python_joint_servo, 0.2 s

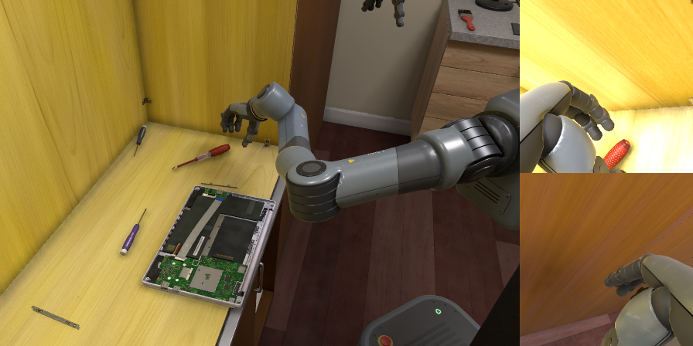R joints 106 44 -56 84 -105 100 -120, 532 33 1159, 0 0 -100, 100 0 0, 96, tips 17 -13 122, 29 106 124, 6 107 125, -18 107 121. L joints 23 80 -35 110 38 -50 47, 619 396 842, 15 18 -97, -99 2 -15, 46, tips 17 -15 124, 26 -78 125, 6 -78 125, -15 -78 121. Torso joints 543. Camera -317 909 1582, 66 -41 -63, -50 -87 4
right.servo_j([1.842, 0.765, -0.969, 1.464, -1.827, 1.740, -2.100])
right.gripper.move(0.096)
right.move_thumb(0.017, -0.013, 0.122)
right.move_index(0.029, 0.106, 0.124)
right.move_middle(0.006, 0.107, 0.125)
right.move_ring(-0.018, 0.107, 0.121)
left.servo_j([0.395, 1.400, -0.613, 1.925, 0.658, -0.874, 0.813])
left.gripper.move(0.046)
left.move_thumb(0.017, -0.015, 0.124)
left.move_index(0.026, -0.078, 0.125)
left.move_middle(0.006, -0.078, 0.125)
left.move_ring(-0.015, -0.078, 0.121)
torso.move(0.543)

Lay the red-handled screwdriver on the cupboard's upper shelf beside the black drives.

left.servo_j([0.512, 1.355, -0.626, 1.743, 0.907, -0.890, 0.669])
left.move_ring(-0.016, -0.078, 0.121)
